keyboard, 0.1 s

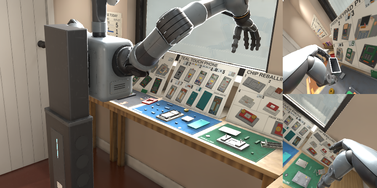R 422 230 1315, 0 100 1, 75 -1 66, 96, tips 17 -13 122, 29 106 123, 6 107 125, -18 107 121. L -78 534 2000, -4 91 42, 23 42 -88, 27, tips 17 -17 124, 26 -75 125, 6 -45 64, -14 -43 57. Base. Camera 667, 1 32 95, 100 -3 0

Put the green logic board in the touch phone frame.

L> a8 r1 w5 q3 l3 x15
